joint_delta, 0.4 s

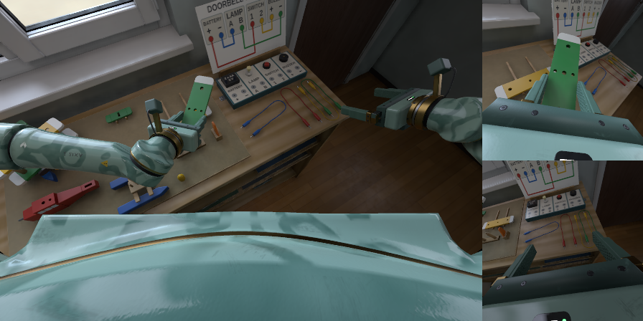R joints -10 59 4 122 -128 48 -19, 454 -322 1020, 71 41 -57, 50 -87 0, 110. L joints 66 47 -109 131 9 -88 -56, 432 134 979, 86 -21 -47, -23 -97 0, 55. Torso joints 405. Base. Camera 104 0 1419, 41 0 -91, 0 -100 0

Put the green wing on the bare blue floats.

R499500501500500500500500 L500500500500499499500490 B500500631
